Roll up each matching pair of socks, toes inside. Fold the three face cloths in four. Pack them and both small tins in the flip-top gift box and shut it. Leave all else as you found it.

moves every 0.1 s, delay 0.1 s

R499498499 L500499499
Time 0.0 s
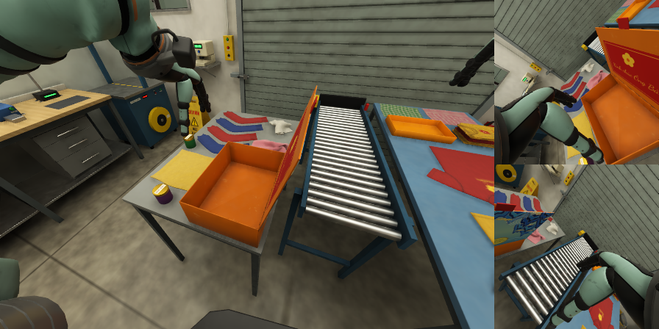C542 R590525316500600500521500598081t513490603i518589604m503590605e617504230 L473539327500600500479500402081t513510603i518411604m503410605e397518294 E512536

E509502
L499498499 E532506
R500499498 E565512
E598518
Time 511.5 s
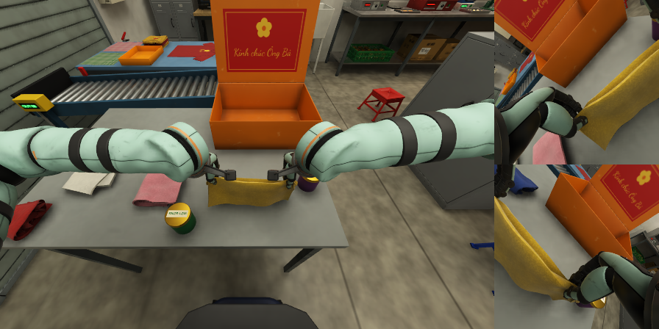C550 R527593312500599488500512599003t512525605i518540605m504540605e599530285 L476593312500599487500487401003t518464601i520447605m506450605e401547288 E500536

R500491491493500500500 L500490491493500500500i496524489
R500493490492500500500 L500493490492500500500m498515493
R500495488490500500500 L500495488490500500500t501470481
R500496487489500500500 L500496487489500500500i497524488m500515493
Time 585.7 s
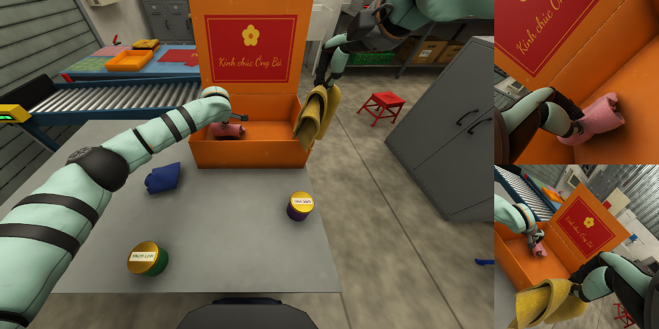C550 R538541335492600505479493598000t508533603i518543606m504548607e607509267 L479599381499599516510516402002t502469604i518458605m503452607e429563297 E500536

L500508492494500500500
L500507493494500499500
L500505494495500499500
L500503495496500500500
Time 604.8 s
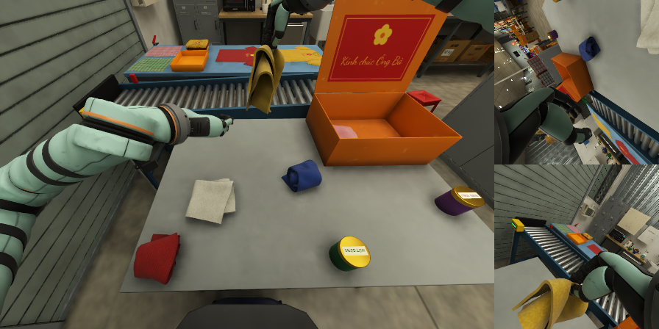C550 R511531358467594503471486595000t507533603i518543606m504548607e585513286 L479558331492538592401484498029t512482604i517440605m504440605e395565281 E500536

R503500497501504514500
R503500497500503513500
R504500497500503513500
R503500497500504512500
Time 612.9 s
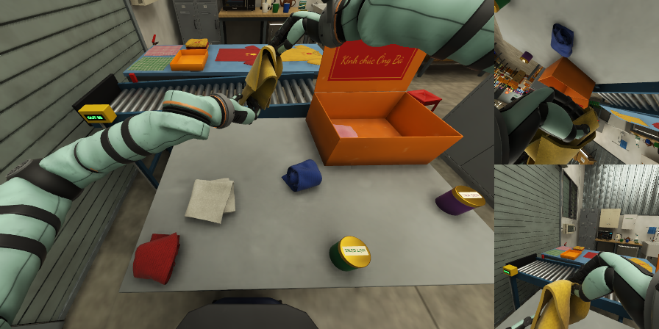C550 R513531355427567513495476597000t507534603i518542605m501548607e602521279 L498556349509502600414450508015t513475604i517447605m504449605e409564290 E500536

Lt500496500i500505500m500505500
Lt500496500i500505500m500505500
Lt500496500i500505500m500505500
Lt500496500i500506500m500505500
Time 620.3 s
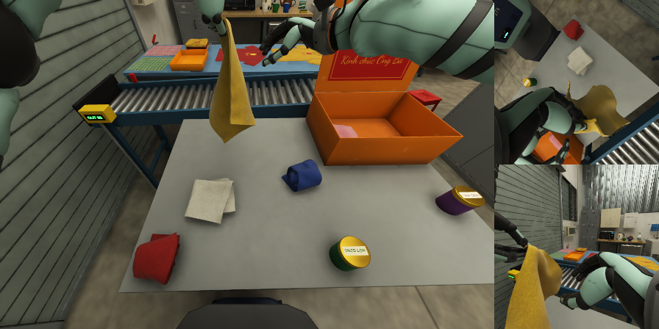C550 R510533355423562511495476597034t513516605i517563605m504563605e601523280 L485520353505564576487424564000t511468605i518461605m503460606e440508289 E500536

R500498498
R500498498
Li496525483
R500498499
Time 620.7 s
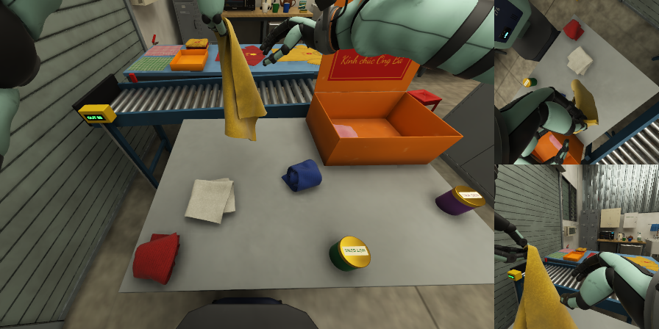C550 R510532355423562511495476597034t513516605i518563605m504563605e601523280 L485520353505564576487424564000t511468605i518461605m503460606e440508289 E500536

hold
hold
R499498498
hold
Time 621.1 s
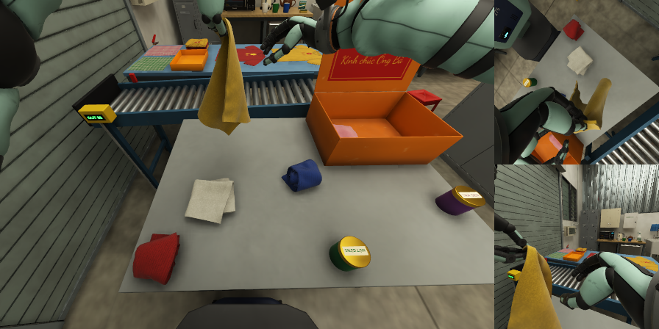C550 R511532356423562511495476597034t513516605i518563605m504563605e602523280 L485520353505564576487424564000t511468605i518461604m503460606e440508289 E500536

hold
hold
hold
R499498498
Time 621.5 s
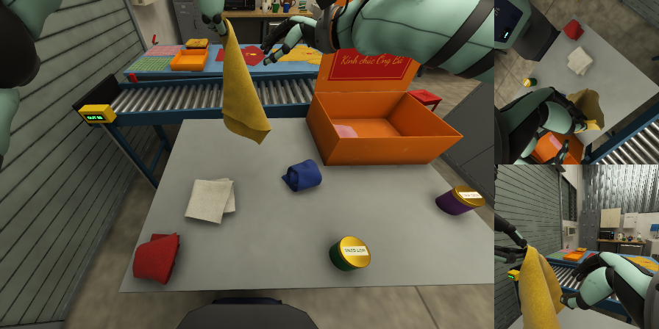C550 R511532355423562511495476597034t513516605i518563605m504563605e602523280 L485520353505564576487424564000t511468605i518461604m503460606e440508289 E500536

hold
hold
hold
hold
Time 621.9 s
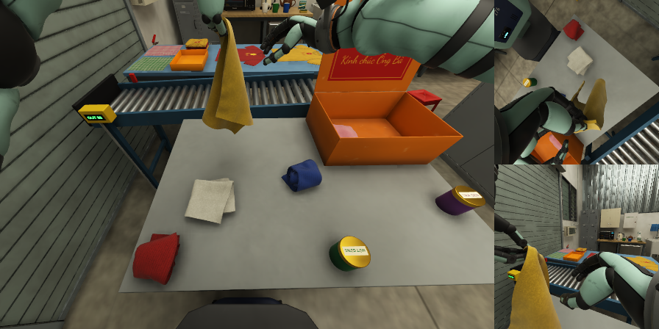C550 R511532355423562511495476597034t513516605i518563605m504563605e602523280 L485520353505564576487424564000t511468605i518461604m503460606e440508289 E500536

hold
hold
hold
hold
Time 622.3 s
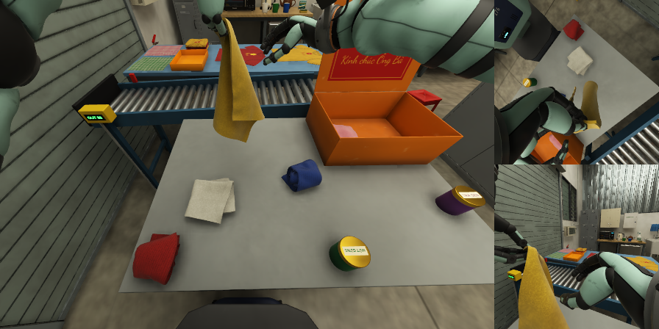C550 R511532355423562511495476597034t513516605i518563605m504563605e602523280 L485520353505564576487424564000t511468605i518461604m503460606e440508289 E500536

hold
hold
hold
hold
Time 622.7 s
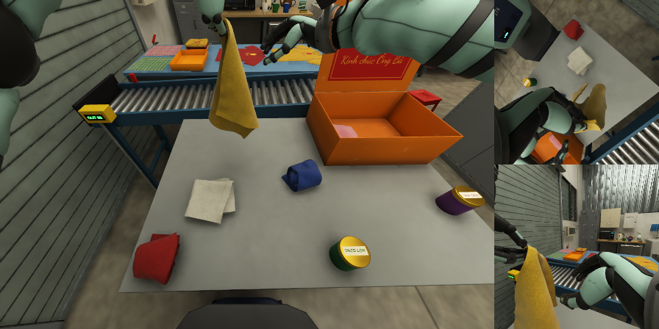C550 R511532355423562511495476597034t513516605i518563605m504563605e602523280 L485520353505564576487424564000t511468605i518461604m503460606e440508289 E500536

hold
hold
hold
hold
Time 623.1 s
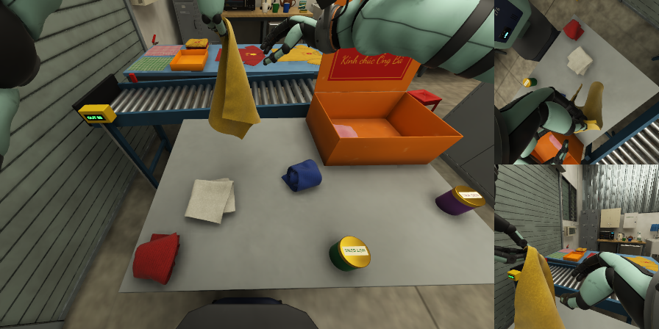C550 R511532355423562511495476597034t513516605i518563605m504563605e602523280 L485520353505564576487424564000t511468605i518461604m503460606e440508289 E500536

hold
hold
hold
hold
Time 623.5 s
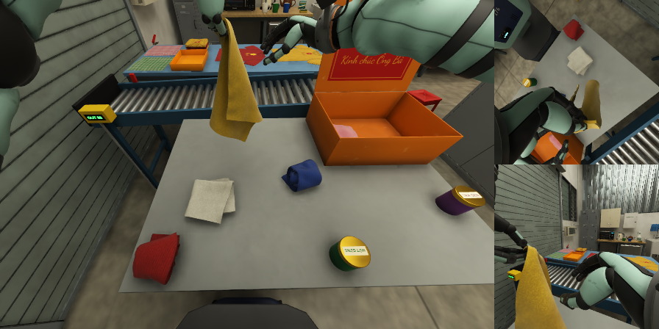C550 R511532355423562511495476597034t513516605i518563605m504563605e602523280 L485520353505564576487424564000t511468605i518461604m503460606e440508289 E500536

hold
hold
hold
hold
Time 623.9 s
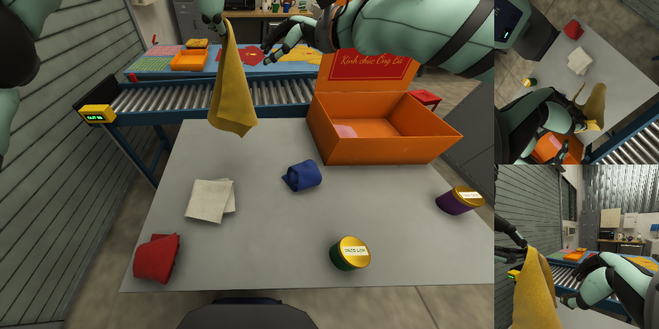C550 R511532355423562511495476597034t513516605i518563605m504563605e602523280 L485520353505564576487424564000t511468605i518461604m503460606e440508289 E500536

hold
hold
hold
hold
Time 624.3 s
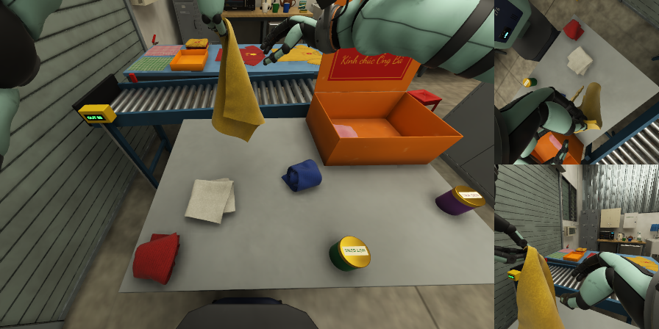C550 R511532355423562511495476597034t513516605i518563605m504563605e602523280 L485520353505564576487424564000t511468605i518461604m503460606e440508289 E500536

hold
hold
hold
hold
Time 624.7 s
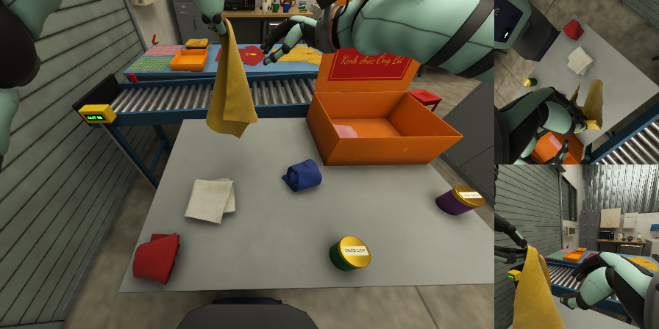C550 R511532355423562511495476597034t513516605i518563605m504563605e602523280 L485520353505564576487424564000t511468605i518461604m503460606e440508289 E500536

hold
hold
hold
hold
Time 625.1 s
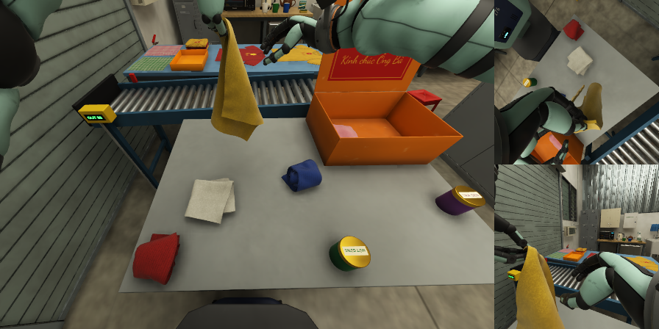C550 R511532355423562511495476597034t513516605i518563605m504563605e602523280 L485520353505564576487424564000t511468605i518461604m503460606e440508289 E500536

hold
hold
hold
hold
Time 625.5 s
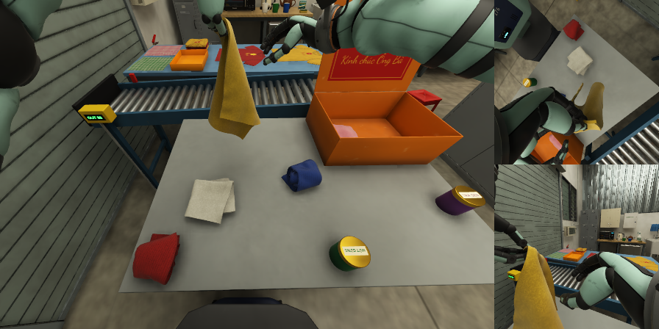C550 R511532355423562511495476597034t513516605i518563605m504563605e602523280 L485520353505564576487424564000t511468605i518461604m503460606e440508289 E500536

hold
hold
hold
hold
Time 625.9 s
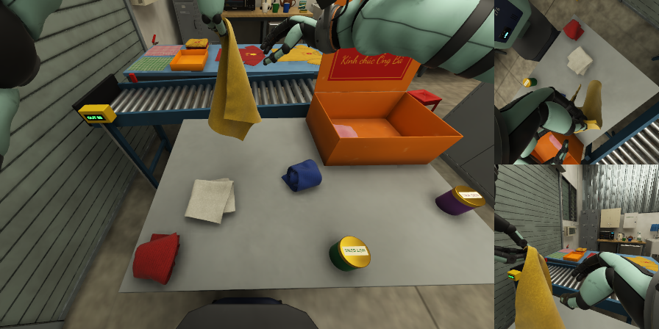C550 R511532355423562511495476597034t513516605i518563605m504563605e602523280 L485520353505564576487424564000t511468605i518461604m503460606e440508289 E500536

hold
hold
hold
hold
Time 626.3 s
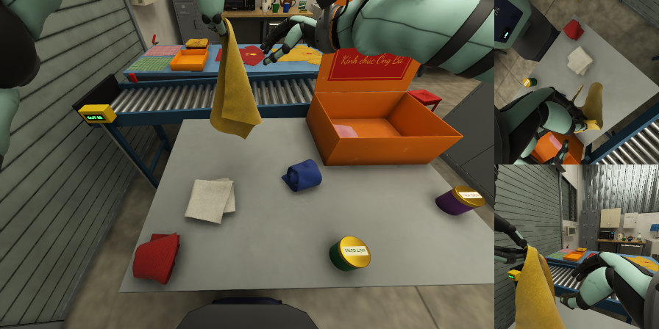C550 R511532355423562511495476597034t513516605i518563605m504563605e602523280 L485520353505564576487424564000t511468605i518461604m503460606e440508289 E500536

hold
hold
hold
hold
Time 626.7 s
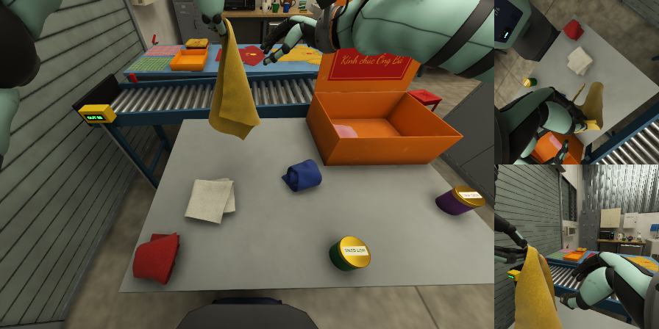C550 R511532355423562511495476597034t513516605i518563605m504563605e602523280 L485520353505564576487424564000t511468605i518461604m503460606e440508289 E500536

hold
hold
hold
hold
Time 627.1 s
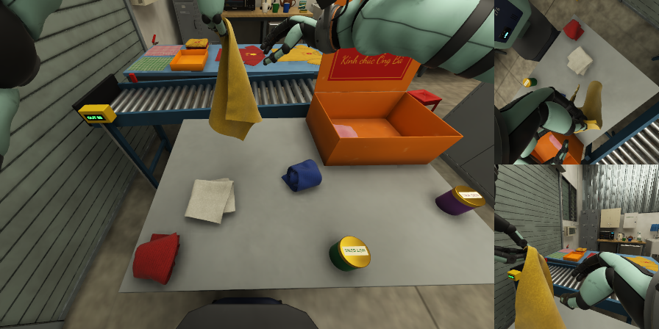C550 R511532355423562511495476597034t513516605i518563605m504563605e602523280 L485520353505564576487424564000t511468605i518461604m503460606e440508289 E500536

hold
hold
hold
hold
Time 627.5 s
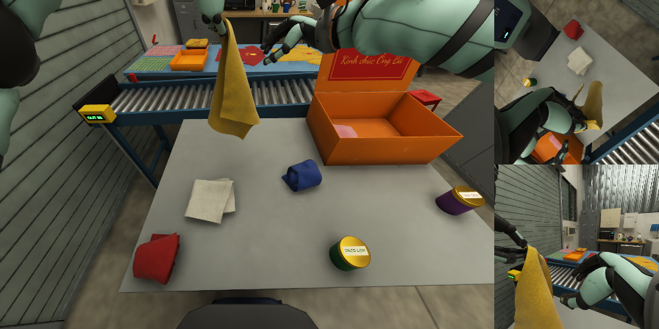C550 R511532355423562511495476597034t513516605i518563605m504563605e602523280 L485520353505564576487424564000t511468605i518461604m503460606e440508289 E500536

hold
hold
hold
hold
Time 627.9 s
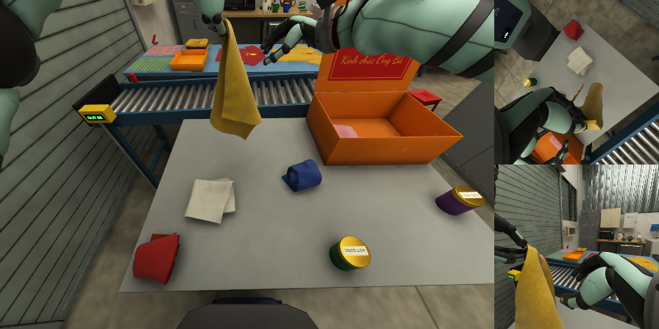C550 R511532355423562511495476597034t513516605i518563605m504563605e602523280 L485520353505564576487424564000t511468605i518461604m503460606e440508289 E500536

hold
hold
hold
hold
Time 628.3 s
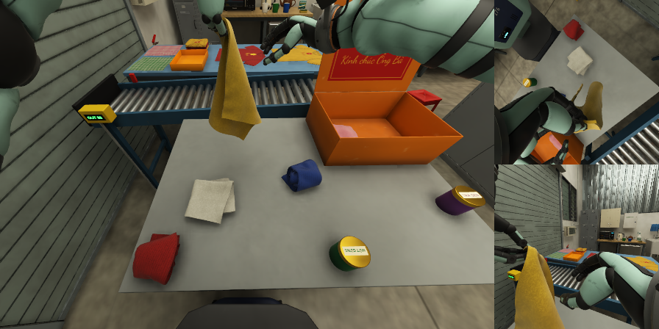C550 R511532355423562511495476597034t513516605i518563605m504563605e602523280 L485520353505564576487424564000t511468605i518461604m503460606e440508289 E500536

hold
hold
hold
hold
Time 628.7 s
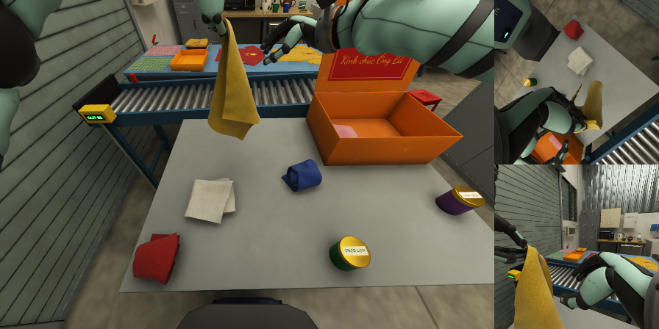C550 R511532355423562511495476597034t513516605i518563605m504563605e602523280 L485520353505564576487424564000t511468605i518461604m503460606e440508289 E500536

hold
hold
hold
hold
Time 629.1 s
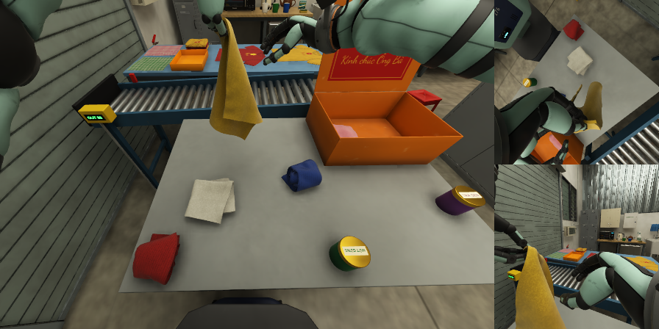C550 R511532355423562511495476597034t513516605i518563605m504563605e602523280 L485520353505564576487424564000t511468605i518461604m503460606e440508289 E500536

hold
hold
hold
hold
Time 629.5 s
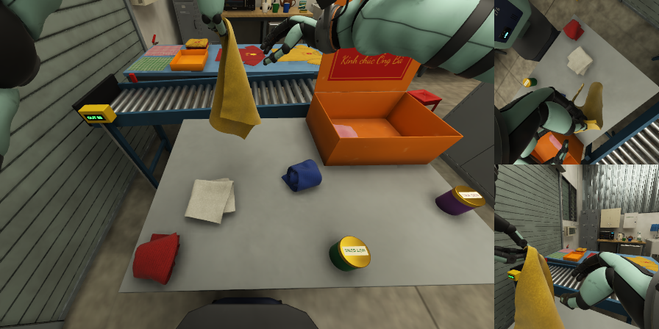C550 R511532355423562511495476597034t513516605i518563605m504563605e602523280 L485520353505564576487424564000t511468605i518461604m503460606e440508289 E500536

hold
hold
hold
hold
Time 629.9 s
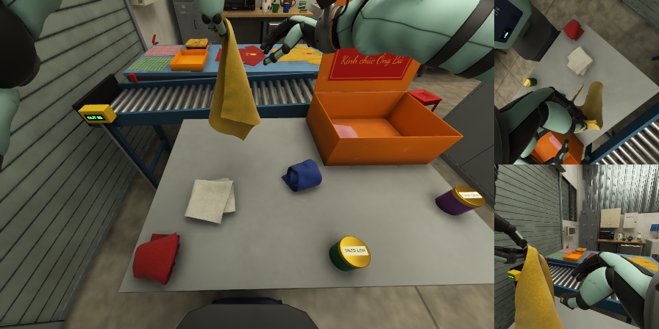C550 R511532355423562511495476597034t513516605i518563605m504563605e602523280 L485520353505564576487424564000t511468605i518461604m503460606e440508289 E500536

hold
hold
hold
hold
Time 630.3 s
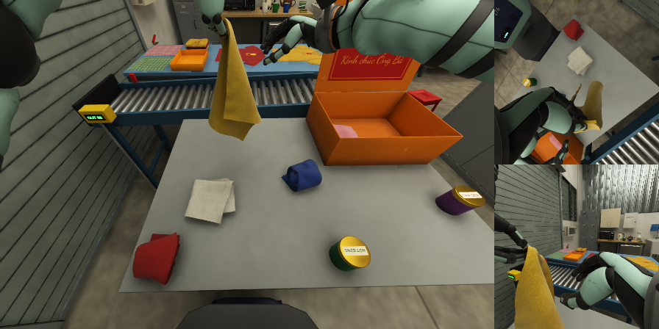C550 R511532355423562511495476597034t513516605i518563605m504563605e602523280 L485520353505564576487424564000t511468605i518461604m503460606e440508289 E500536

hold
hold
hold
hold
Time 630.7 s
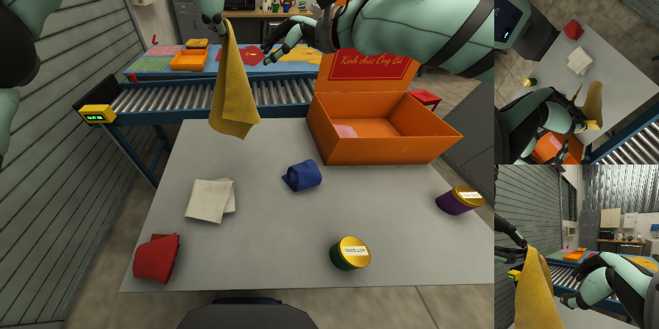C550 R511532355423562511495476597034t513516605i518563605m504563605e602523280 L485520353505564576487424564000t511468605i518461604m503460606e440508289 E500536

hold
hold
hold
hold
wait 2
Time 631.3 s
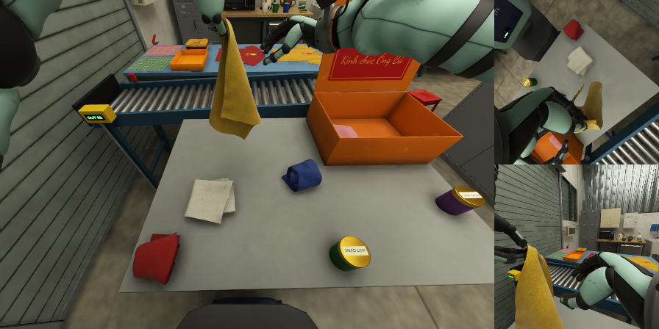C550 R511532355423562511495476597034t513516605i518563605m504563605e602523280 L485520353505564576487424564000t511468605i518461604m503460606e440508289 E500536

hold
hold
hold
hold
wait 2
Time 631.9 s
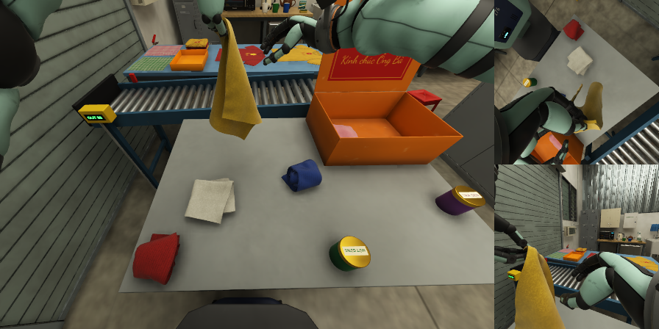C550 R511532355423562511495476597034t513516605i518563605m504563605e602523280 L485520353505564576487424564000t511468605i518461604m503460606e440508289 E500536

hold
hold
hold
hold
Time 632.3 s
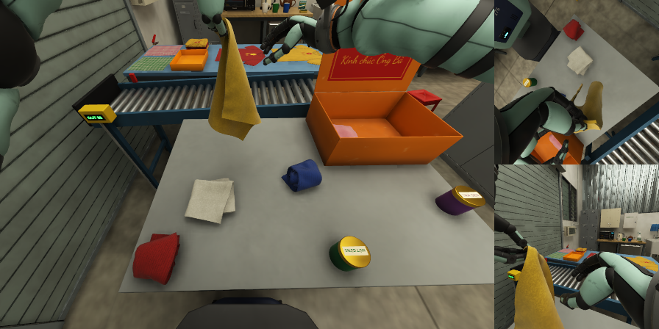C550 R511532355423562511495476597034t513516605i518563605m504563605e602523280 L485520353505564576487424564000t511468605i518461604m503460606e440508289 E500536

R500499496501499497500 L499499498500499500500
R501501494502498494500 L498499497500498500500
R501501492503497492500 L498499497500496500500
R501502491503496491500 L498499498500495500500
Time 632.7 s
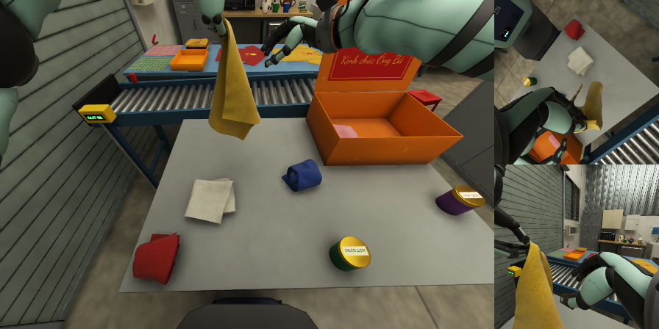C550 R511533354426567511492475596034t513516605i518563605m504563605e602522280 L485520353503564577486425564000t511468605i518461604m503460606e439508289 E500536

R501502490503496490500 L498499498500495500500
R502503490503496489500 L498499497500495500500
R502503490504496488500 L498499497500495500500
R502503489504495487500 L497499497500494500500
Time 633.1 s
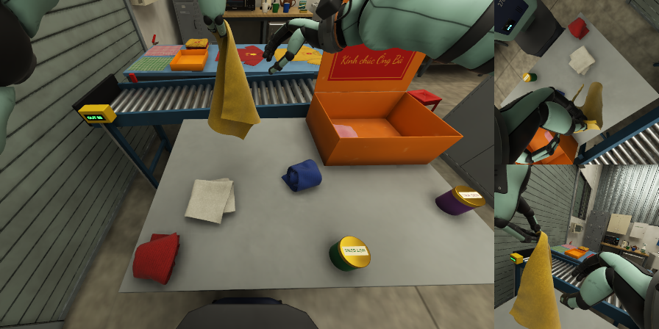C550 R513535350437577511482472594034t513516605i518563605m504563605e602521279 L484520353497564576481425563000t511468605i518461604m503460606e440507289 E500536

R502504488504495486500 L497499497500493500500
R502504488504495486500 L498499497500493500500
R502504488504495487500 L498499497500494500500i496524484
R502504488504495487500 L498499498501494500500
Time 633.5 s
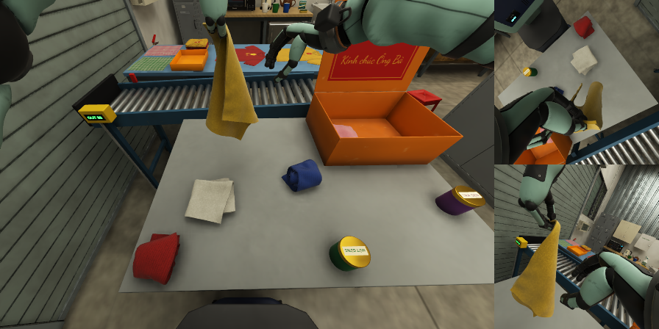C550 R514538346453587512469471590034t513516605i518563605m504563605e603519277 L484521352489565576475425561000t511468605i518462604m503460607e440507289 E500536

R502505488504495486500 L498499498501493500500
R501505489504495486500e495492500 L497499497500493499500
R501504489505496487500 L497499497500493499500
R501505489505496487500 L498499497500494500500
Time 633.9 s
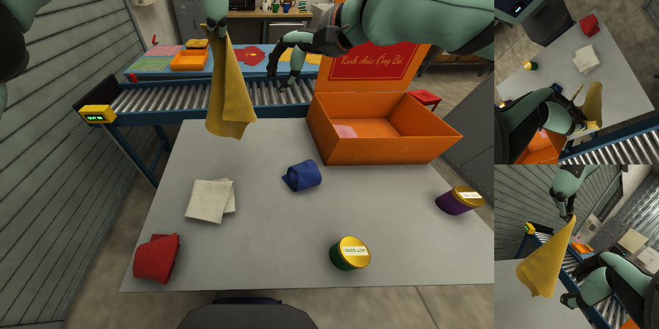C550 R516541342470594515456473586034t513516605i518563605m504563605e602516276 L482521352482564574468425557000t511468605i518462604m503460607e440506288 E500536

R500505490505496488500 L498500497500494500500
R500505491505496489500 L498500498500494500500
R500505491505496489500 L498499498500495500500
R499504492505497490500 L498499498500495500500
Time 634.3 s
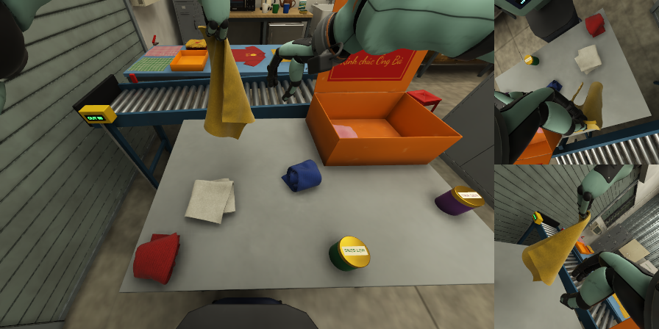C550 R517544338486597522447475581034t513516605i518563605m504563605e602514276 L482521352475564572463425554000t511468605i518462604m503460607e440506288 E500536

R497504493505497491500 L498499497500495500500
R496504493506496491500 L498498497500495500500
R495505493507496491500 L498498498500495500500
R494505494507496490500 L499499498501495500500
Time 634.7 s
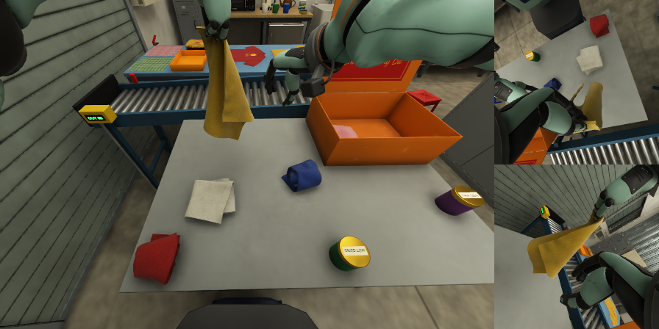C550 R517546336499595530439476575034t513516605i518563605m504563605e600513276 L481521351470564570459425552000t511468605i518462604m503460607e441505288 E500536

R493505494507495490500 L499500498501495500500
R491505494507494490500 L498499498500495499500
R490506494508493490500 L498499498500495499500
R489506493509493490500 L499499497500495500500
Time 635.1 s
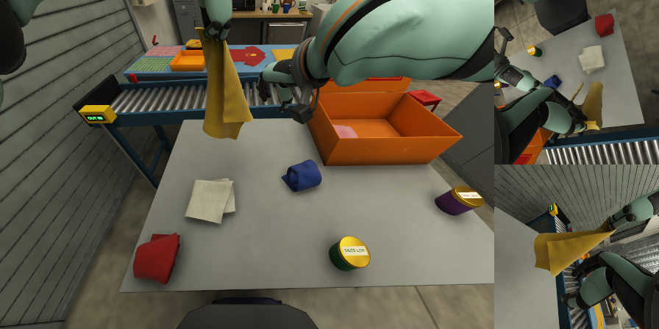C550 R514549334510591541429478567034t513516605i518563605m504563605e597512278 L481522351465564568455425548000t510468605i518462604m503460607e442505287 E500536

R489506493508493490500 L499499497500495500500
R488506494508492489500 L499499498500495500500
R487507494509492489500 L498499498500495500500
R487507494509492489500 L498499498500495500500
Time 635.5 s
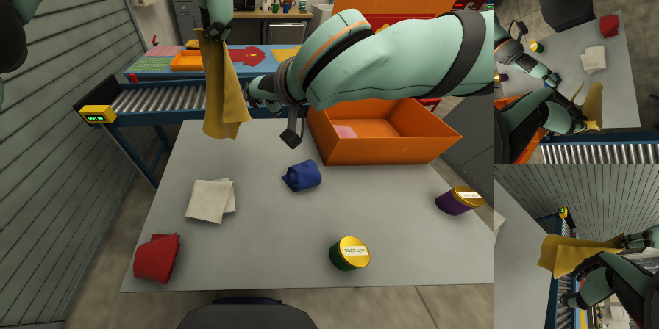C550 R509553332519582554419482556034t513516605i518563605m504563605e593512281 L480522351459564565452425545000t510468605i518462604m503460607e443504287 E500536

R486506494509492490500 L499499498500495500500
R486506494509492490500 L499499498501495500500
R487506494508491490500 L499499498501495500500
R487506495508491490500 L498499497500495500500
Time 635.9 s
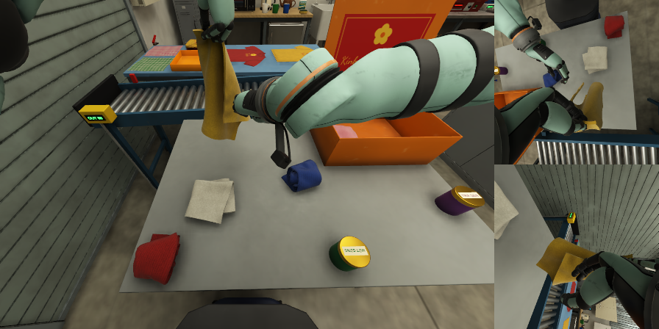C550 R503556330523571567410489543034t513516605i518563605m504563605e587513285 L480522351454564562449424540000t510468605i518462604m503460607e444504287 E500536

R486506495508492490500 L499499497500496500500
R486506495508492491500 L499499498500496500500
R487505495508492491500e487500505 L499499498500496500500
R488505495507492491500 L499499498500496500500
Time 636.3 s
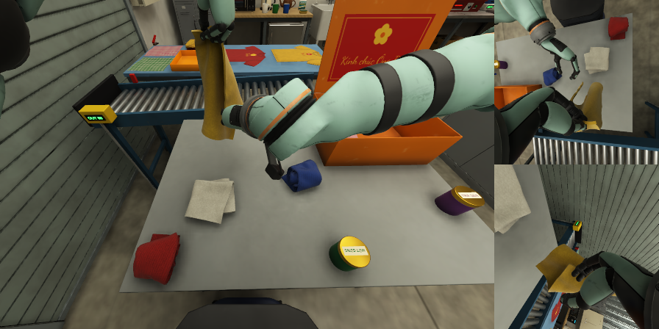C550 R498559329524558578405498530034t513516605i518563605m504563605e582514288 L479522350450564558446424537000t510468605i518462604m503460607e445503287 E500536

R489505496507493492500 L499499498500497500500
R489504496507494493500 L499499498500497500500
R490504496506494493500 L499499498501497500500
R491504496505494494500 L499499498501497500500
